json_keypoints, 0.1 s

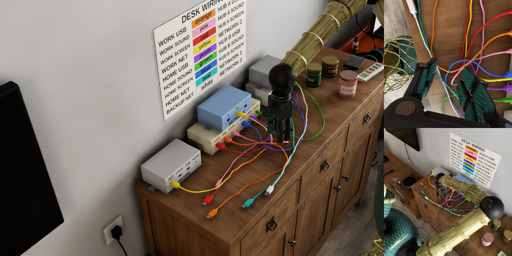R 552 63 118, -1 0 -100, 91 -42 -1, 50. Camera -136 1241 1211, 54 -57 -62, -76 -65 -6
{"arm": {"points": [553.1, 63.0, 238.4, 520.3, 77.9, 118.7, 583.8, 48.5, 118.1]}}

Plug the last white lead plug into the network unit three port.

{"arm": {"points": [524.9, 119.1, 229.1, 488.5, 127.4, 109.7, 557.2, 113.7, 108.4]}}
